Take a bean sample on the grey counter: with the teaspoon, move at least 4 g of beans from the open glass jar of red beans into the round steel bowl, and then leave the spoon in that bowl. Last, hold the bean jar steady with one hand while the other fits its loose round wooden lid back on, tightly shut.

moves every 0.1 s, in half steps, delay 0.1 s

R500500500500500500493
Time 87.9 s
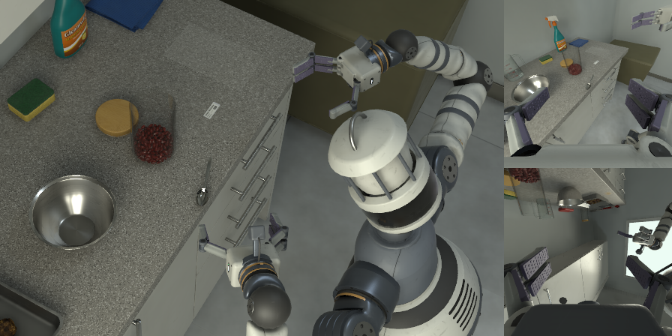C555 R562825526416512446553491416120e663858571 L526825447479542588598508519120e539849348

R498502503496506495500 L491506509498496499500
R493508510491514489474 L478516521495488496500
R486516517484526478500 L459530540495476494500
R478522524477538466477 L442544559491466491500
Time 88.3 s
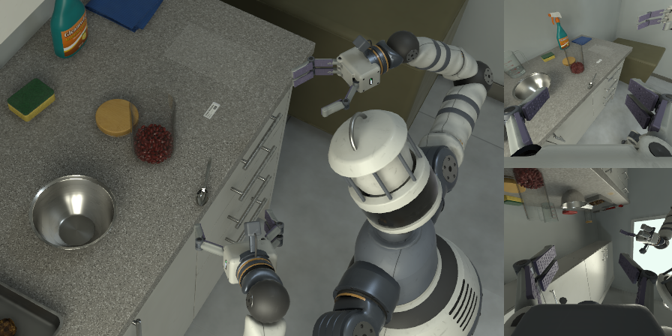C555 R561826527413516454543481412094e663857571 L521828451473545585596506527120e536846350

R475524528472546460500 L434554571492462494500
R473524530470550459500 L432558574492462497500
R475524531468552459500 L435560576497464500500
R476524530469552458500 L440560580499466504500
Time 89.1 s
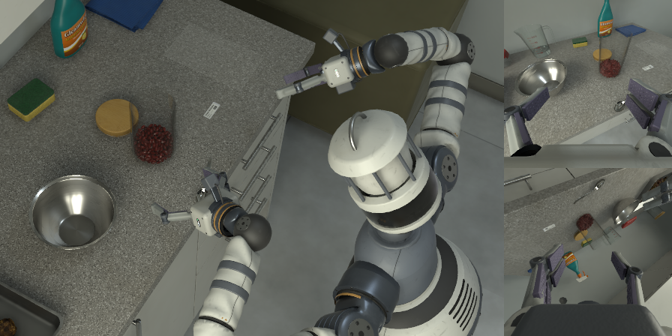C555 R551837540419559501457443430080e644836574 L496853484438545564574508566120e514836383

R477528528469550458500 L471564595518492516500
R477526528469550458500 L480562596523500516500
R477528528470552456500 L490562599526506516500
R477528525472550457500 L497562599528514515500
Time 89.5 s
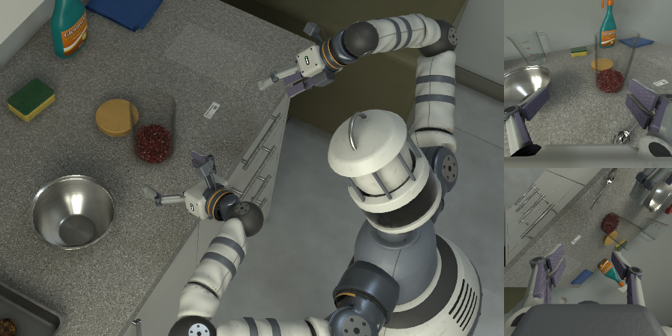C555 R546842546444582510421450465080e630825571 L491866504433529568572506569120e507846402

R480526525470550459500 L506554588528516513500
R480526525472548460500 L510542569523516509500
R483522520476542465500 L510526544515514506500
R487516515483532476500 L505514521508508503500
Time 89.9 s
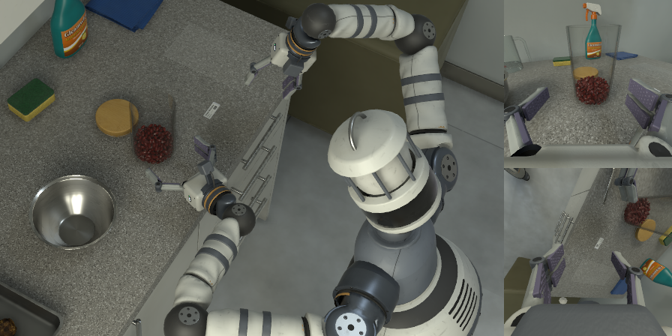C555 R542848551473596505404472504080e616820566 L493875519438514577578500562120e506859411

R493508510491520486500
R498504503496508495500
hold
hold
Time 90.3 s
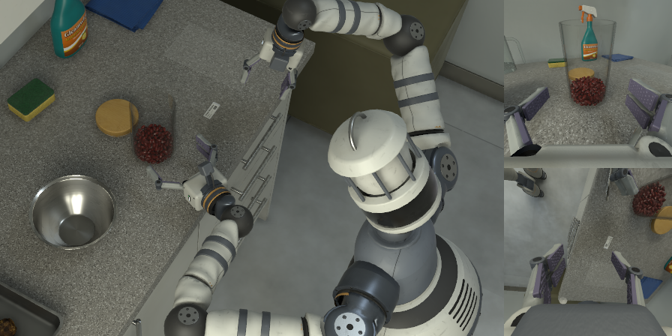C555 R541849552480598503403479514080e613819565 L493875519439512578579500561120e506860411

L499500502
L493502510
L487504518
L476506530
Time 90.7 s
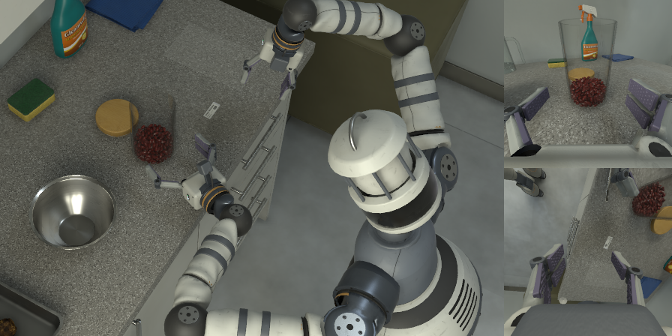C555 R541849552479598503403479513080e613819565 L491876521439512578579500561120e506860412

L468508541
L464508546
L463506547
L466504544
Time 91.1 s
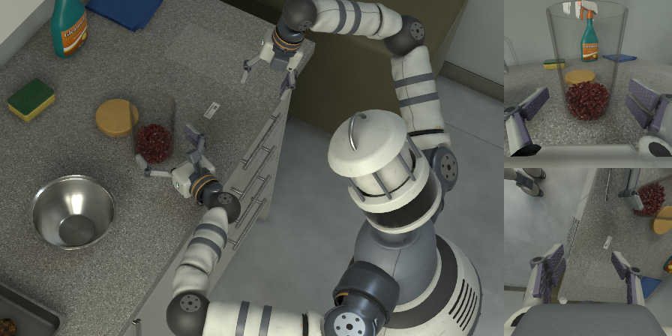C555 R541849552479598503403479513080e613819565 L484877530439512578579500561120e506861420

L468504541
L475502531
L484502523
L492500511
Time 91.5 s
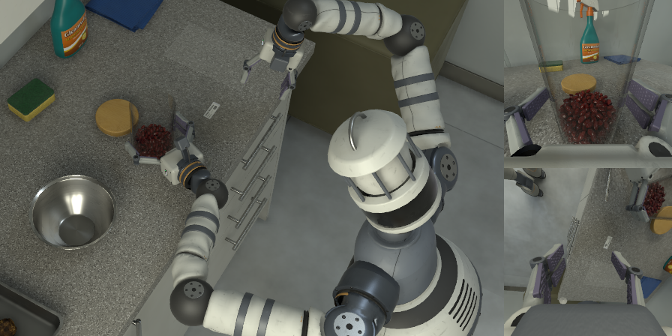C555 R541849552479598503403479513080e613819565 L479878537439512578579500561120e508861426

hold
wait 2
L500500500500500500466
hold
hold
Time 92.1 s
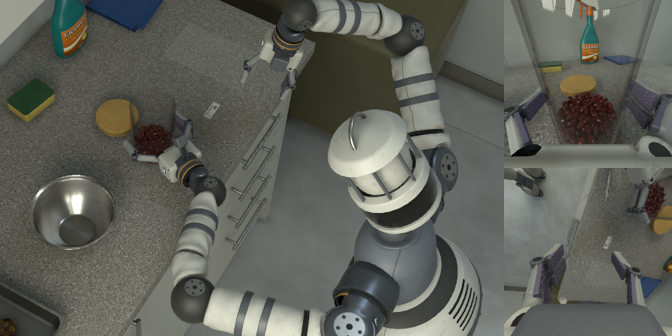C555 R541849552479598503403479513080e613819565 L479878538439512578579500561120e508861426

hold
hold
hold
hold
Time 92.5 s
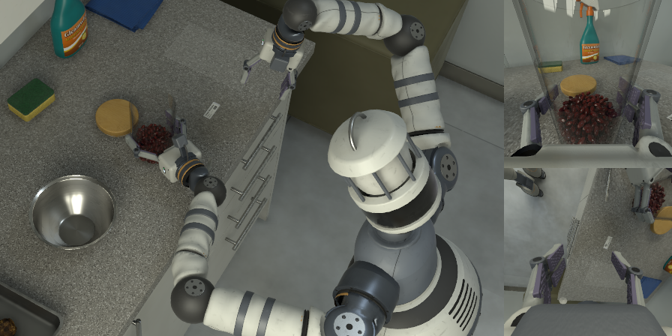C555 R541849552479598503403479513080e613819565 L479877538439512578579500561097e508861426

hold
R498502499500500500497 L501496496
R494504495 L501486491
R488508489500500497492 L501470481499500502500
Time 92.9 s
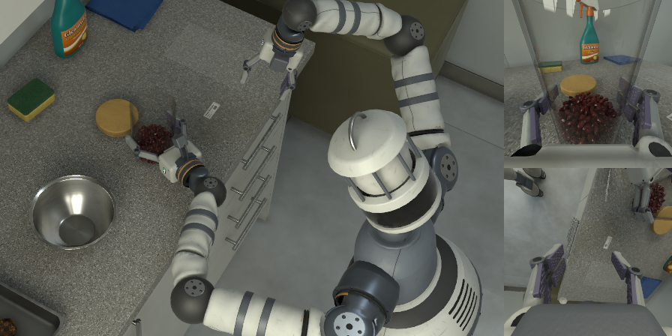C555 R540849552479598503403479513080e613819565 L479877537439513578579500561097e507861425

R486512482 L501454471495498504500
R484518481498500496487 L503450458486494509500
R482520480499500494500 L505456445476488517500
R482518480501500496494 L506462433468484524500
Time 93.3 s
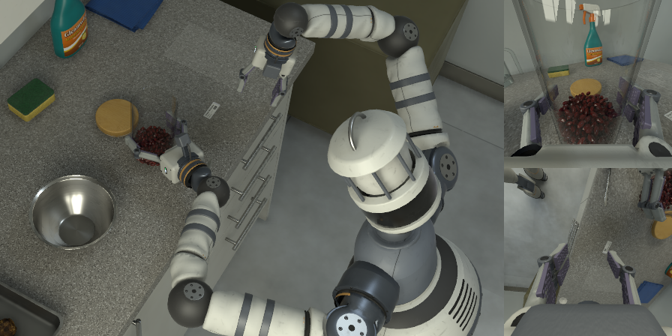C555 R537852548482598502403482513067e608819563 L479868529435516574576511564097e507851419

R481518479500500497500 L505466427460482528500
R482518480500500497500 L505470427459482530500
R482518480500500497500 L505476432460480528500
R481518479500500497500 L506484437461480526500
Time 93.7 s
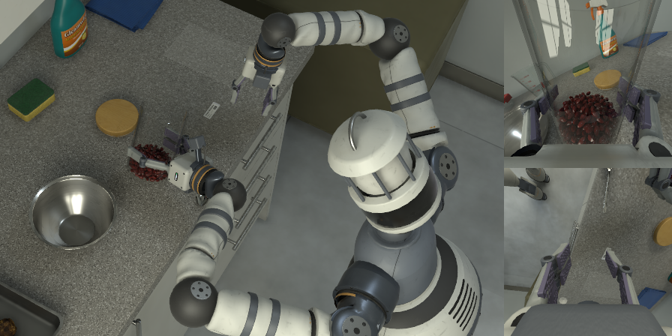C555 R533856544485599502402485513061e603819561 L481863514423520561562544565097e508839415

R481518479498500496500 L504490444462482525500
R482518480498500496500 L503494448462482525500
R482518480500500497500 L503496448464482526500
R481520479500500497497 L505496449464482526500
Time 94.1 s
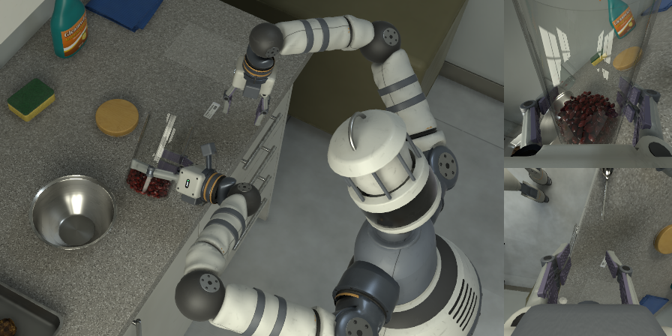C555 R529860540488599501402488514061e598819559 L482862502413519545544570556097e511831415

R478522476501500496500 L505496449465484524500
R472526470499500494486 L505496449464482523500
R469528465499500494500 L503496448465482524500
R464534461499500494493 L503496451465482524500
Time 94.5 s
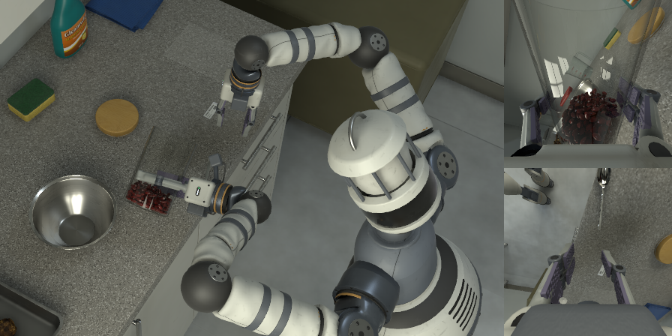C555 R523865534492600501401492514047e591820554 L483862492406512531525588540097e513826417

R462534460499500494500 L503496451465484524500
R462536460499500492500 L503496458470486521500
R465534460499500492500 L502496470479490515500
R469530465 L503496482487492508500
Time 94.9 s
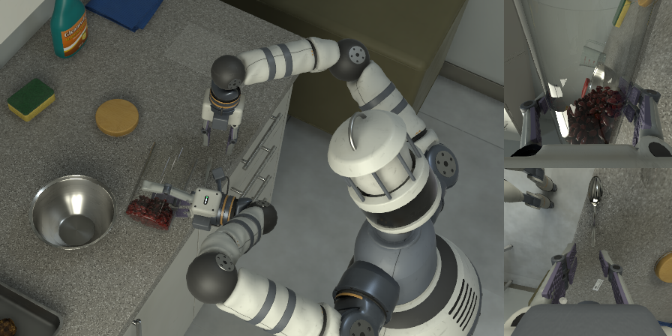C555 R515872525499600500401499514040e580824546 L483862483402504521508597523097e515824420

R477522474500500497500 L503496492
R486512485 L501496498
L500498500499500502500
R498502499
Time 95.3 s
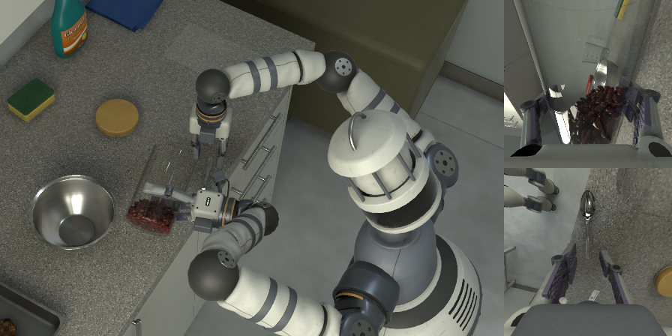C555 R512876522500600500401500514040e576826542 L483861482402503519506598520097e515823420

hold
hold
hold
hold
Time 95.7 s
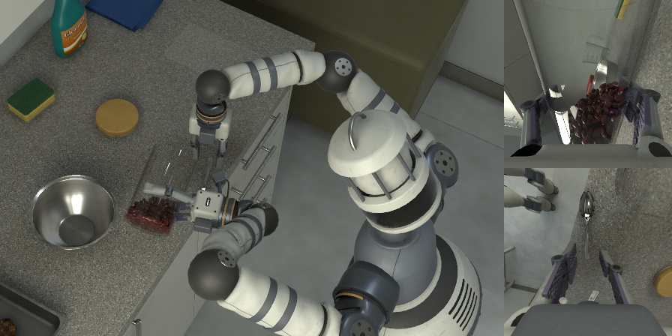C555 R512876522500600500401500514040e576826542 L483862482402502519506598520097e516823420

hold
hold
hold
hold
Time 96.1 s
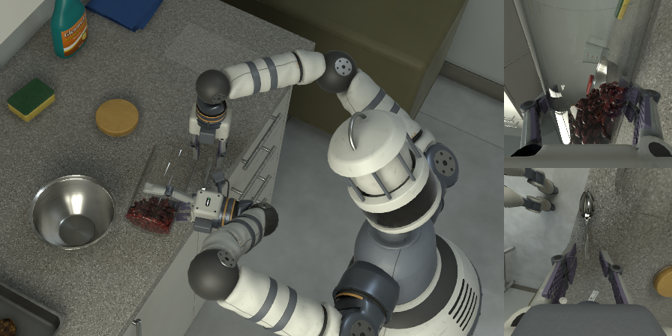C555 R512876522500600500401500514040e576825543 L483862482402502519506598520097e516823420

hold
R502508501500500500497
R502518501500500500488
R502530501
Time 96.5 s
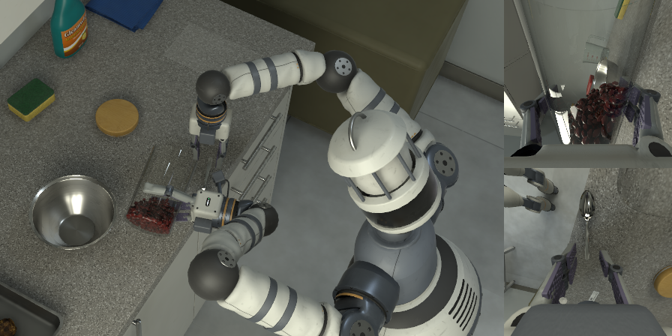C555 R512877522500600500401500514040e576826543 L483862482402502519506598520097e515823420

R501536498500500500482
R503540500
R502540501
R502534501
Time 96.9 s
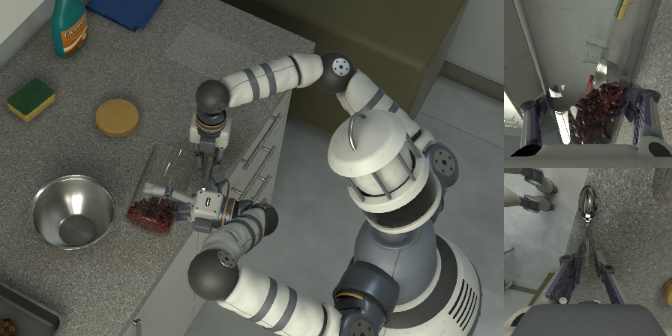C555 R512885522500600500401500514022e576829545 L483862482402502519506598520097e515823420

R501528498
R500520500
R500514500
R500516500
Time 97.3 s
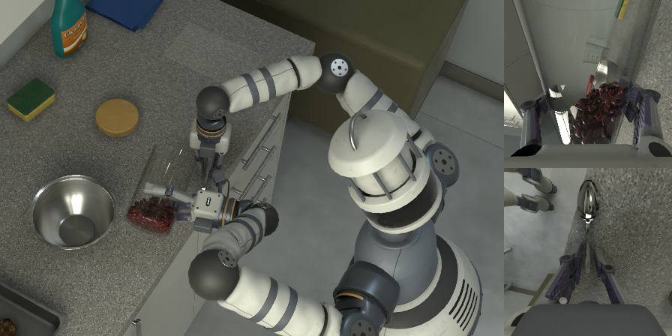C555 R512888522500600500401500514021e575830546 L484861482402502519506598520097e516823420

hold
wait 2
R500514500
R500510500
R500506500
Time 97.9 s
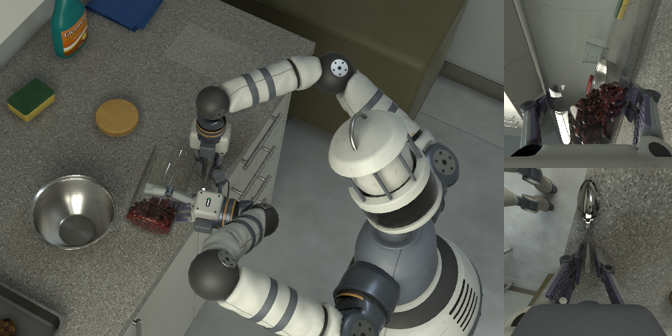C555 R512888522500600500401500514021e575830546 L484862482402502519506598520097e515823420

R500504500500500500490
R500504500500500500490
R500504500500500500490
hold
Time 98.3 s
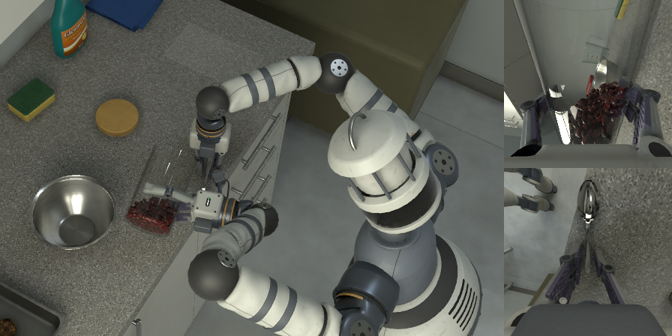C555 R512888522500600500401500514021e575830546 L483862482402502519506598520097e515823420

hold
R500502500500500500488
hold
hold
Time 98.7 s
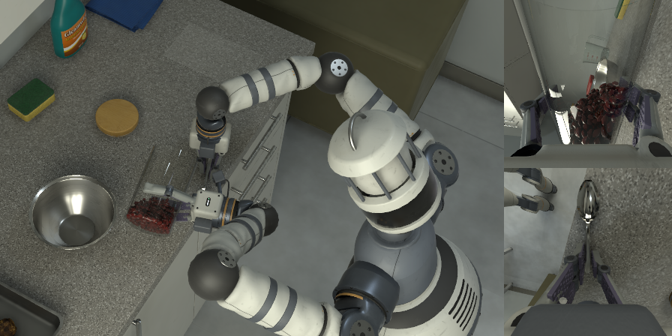C555 R512889522500600500401500514011e575830546 L483861482402502519506598520097e515823420

hold
hold
R500500500
R500492500
R502480501
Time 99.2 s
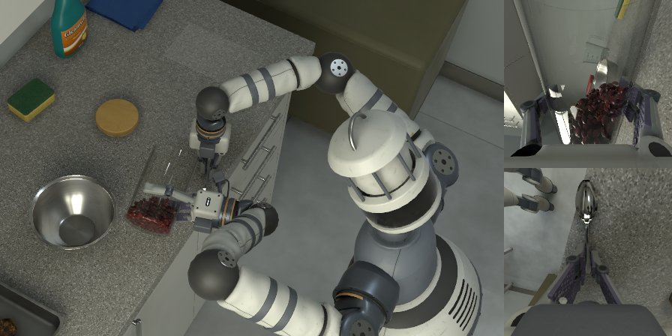C555 R512889522500600500401500514007e575830546 L483861482402502519506598520097e515823420

R504466508 L502498504
R510458517500504500500 L505500506500502500500
R519450536500508500500 L513504517500504500500
R527446552501512498500 L520506527500508500500
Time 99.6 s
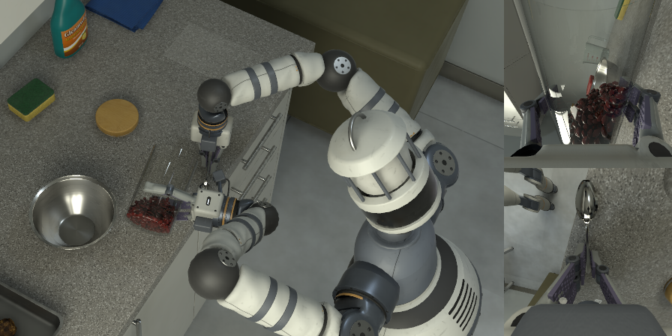C555 R514881524500600500401500515007e578826547 L484862483402502519506598520097e516823422

R533442563503514500500 L526506539500510500500
R535442567504516498500 L530506544500510500500
R537442569504516498500 L532508545500512500500
R535444567502518497500 L533510543498512499500
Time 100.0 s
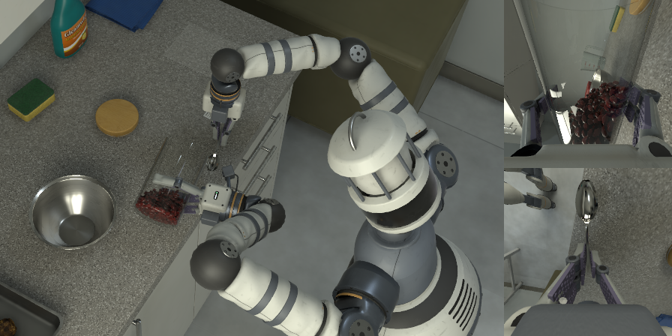C555 R520869537500600502403500526007e586821552 L490863491403502526507598520097e517825429

R532452562504522498500 L531508542498512499500
R527466549504524498500 L530506541500510500500
R517482532504522498500 L524506532500510500500
R507496515504520498500 L516506522
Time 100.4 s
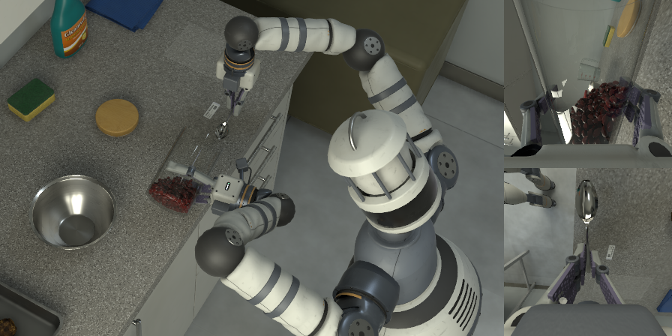C555 R527860549501600503408500540007e591819554 L496865500406502533509598519097e519826435

L507502510500504500500
hold
hold
hold
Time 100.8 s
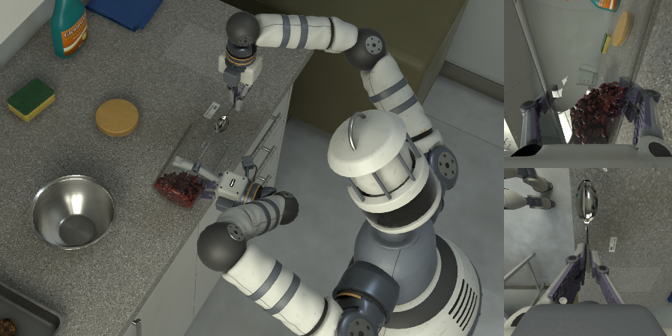C555 R527860550502600505411500546007e591818553 L497866502407502536509598519097e519826436

R495504489
R488506476501500498500
R479510460504500498500
R474514447
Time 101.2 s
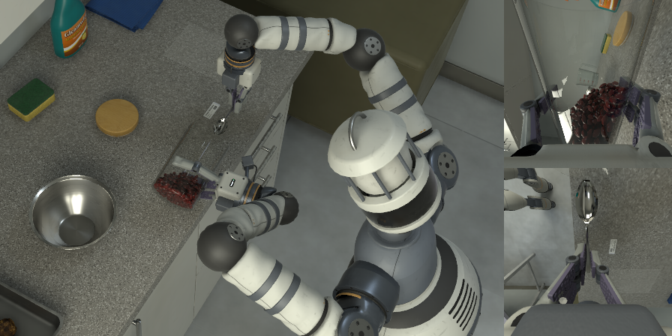C555 R525861547503600505411500546007e588818551 L497866502407502535509598518097e519826436

R472518440504500498500
R471518442504500498500
R473518448
R479516458503500500500
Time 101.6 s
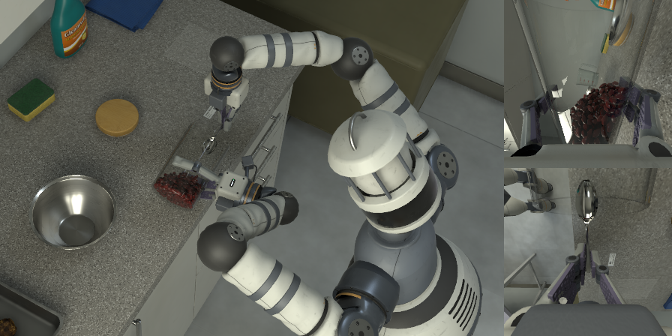C555 R519865535505599509411500546007e581819543 L497866502407502535509598519097e519826436

R487514471503500500500
R491512481503500500500
R496510492
R498508499500500500520
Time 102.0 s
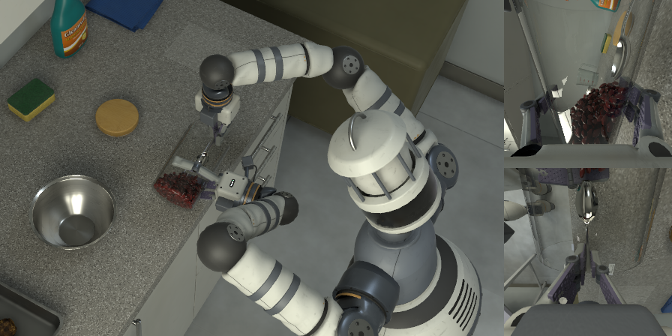C555 R516867529506599511411500546007e578820540 L497866502407502536509598519097e519826436

hold
hold
hold
hold
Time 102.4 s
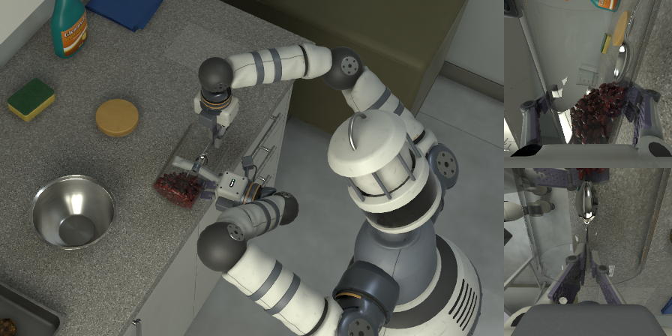C555 R516868530506599510411500546021e578820540 L497866502407502535509598518097e519826436

hold
hold
R502500501493500503500
R503502502485500507500
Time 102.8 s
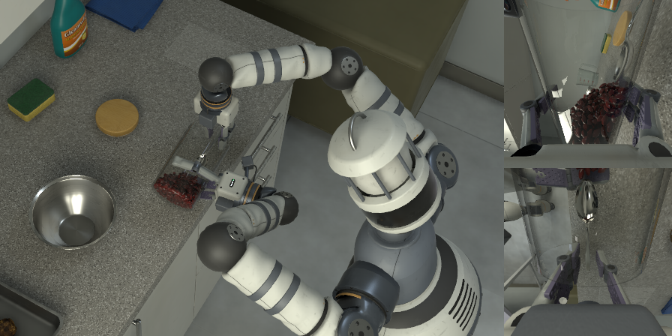C555 R516868530505599509411500546028e578820541 L497866502407502536509598519097e519826436

R504502505475500514500
R504502508467500518500
R504502508463500520500e546530570
R506504509462500519500
